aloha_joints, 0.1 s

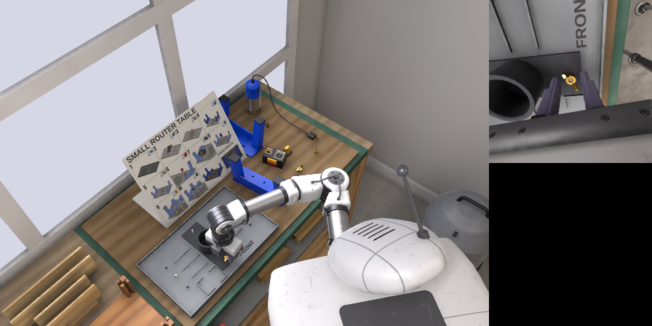R joints 17 91 -84 124 -86 94 151, 525 281 53, 0 0 -100, -70 -71 0, 30. Torso joints 618. Base. Camera -170 291 1392, 62 -8 -78, -17 -98 -4
[0.301, 1.588, -1.473, 2.161, -1.505, 1.640, 2.643, 0.27, 0.618, 0.000, 0.000, 0.000]

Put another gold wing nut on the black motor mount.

[0.373, 1.627, -1.398, 2.199, -1.494, 1.645, 2.620, 0.27, 0.618, 0.000, 0.000, 0.000]
